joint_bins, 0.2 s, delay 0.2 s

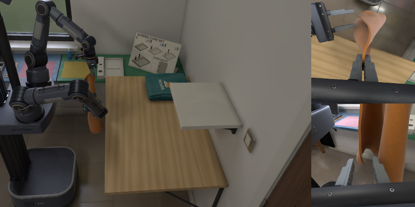R joints 6 67 7 95 42 62 32, 370 38 918, -44 84 -31, 88 47 0, 35. L joints -37 22 -15 104 -16 61 46, 414 100 1097, 4 1 -100, -26 97 0, 4. Torso joints 592. Base. Camera 531 -1453 2172, 15 75 -64, 99 -13 9

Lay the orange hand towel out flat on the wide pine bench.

126 131 131 131 131 121 125 80 128 128 128 128 128 128 128 14 128 128 128 128
